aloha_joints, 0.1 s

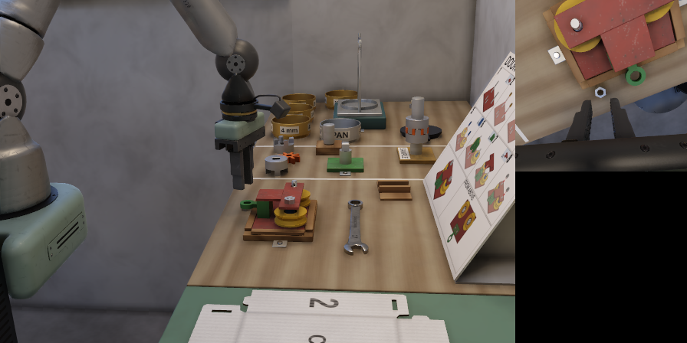R joints 23 35 -34 123 36 33 25, 298 -331 59, -1 0 -100, -95 32 1, 24. Torso joints 525. Camera -811 -531 459, 94 14 -32, 14 -99 -4
[0.407, 0.608, -0.594, 2.143, 0.625, 0.572, 0.435, 0.22, 0.525]

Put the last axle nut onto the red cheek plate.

[0.436, 0.638, -0.551, 2.150, 0.664, 0.527, 0.399, 0.22, 0.526]
